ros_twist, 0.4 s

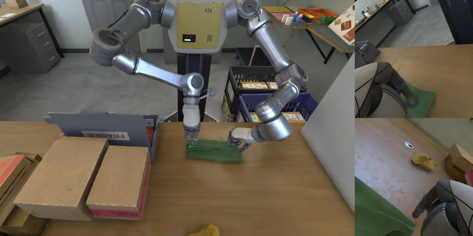R 585 -23 78, 0 0 -100, 100 -3 0, 32, tips 13 17 134, 16 85 136, 7 47 80, -11 44 72. L 587 174 17, 0 0 -100, 56 83 0, 15, tips 15 -28 134, 17 -73 135, 7 -47 81, -11 -43 71. Base. Camera 1099 -71 682, -72 -3 -69, -3 100 -1

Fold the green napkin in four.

right_twist: {linear: {x: 0.020, y: 0.034, z: -0.007}, angular: {x: 0.00, y: -0.02, z: 0.00}}
right_gripper: {position: 0.026}
right_thumb: {thumb_x: 0.001, thumb_y: 0.012, thumb_z: -0.001}
right_index: {index_x: 0.002, index_y: -0.011, index_z: -0.001}
right_middle: {middle_x: 0.000, middle_y: 0.000, middle_z: -0.003}
right_ring: {ring_x: 0.000, ring_y: 0.001, ring_z: -0.003}
left_twist: {linear: {x: 0.000, y: 0.000, z: 0.000}, angular: {x: 0.00, y: 0.00, z: 0.00}}
left_gripper: {position: 0.016}
left_thumb: {thumb_x: 0.000, thumb_y: 0.000, thumb_z: 0.000}
left_index: {index_x: 0.000, index_y: 0.000, index_z: 0.000}
left_middle: {middle_x: 0.000, middle_y: 0.000, middle_z: 0.000}
left_ring: {ring_x: 0.000, ring_y: 0.000, ring_z: 0.000}
cmd_vel: {linear: {x: 0.000, y: 0.000}, angular: {z: 0.000}}
